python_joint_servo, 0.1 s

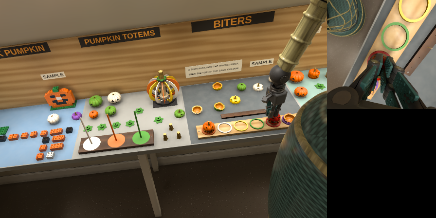R joints 142 30 -5 136 -86 -21 -8, 481 -354 85, -1 0 -100, 94 -33 -1, 8. Torso joints 688. Base. Camera -64 557 1054, 65 -37 -67, -58 -81 -12
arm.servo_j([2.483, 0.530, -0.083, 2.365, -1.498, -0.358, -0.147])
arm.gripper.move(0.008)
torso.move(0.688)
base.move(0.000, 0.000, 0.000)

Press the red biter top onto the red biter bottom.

arm.servo_j([2.510, 0.538, -0.079, 2.370, -1.447, -0.378, -0.194])
arm.gripper.move(0.007)
torso.move(0.689)
base.move(0.000, 0.000, -0.001)
